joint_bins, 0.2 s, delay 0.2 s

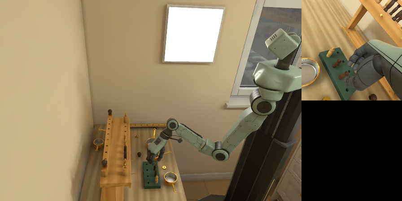R joints 44 13 104 29 -93 -45, 523 -271 108, 0 0 -100, 99 16 0, 29, tips 19 32 148, 31 80 150, 8 80 150, -13 48 80. Torso joints 667. Base. Camera 1056 593 1147, -41 -76 -51, -89 45 5

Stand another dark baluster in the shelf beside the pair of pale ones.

128 126 122 128 136 124 65 128 128 128 128 128 128 128 128 128 128 128 128 128 128 128 128
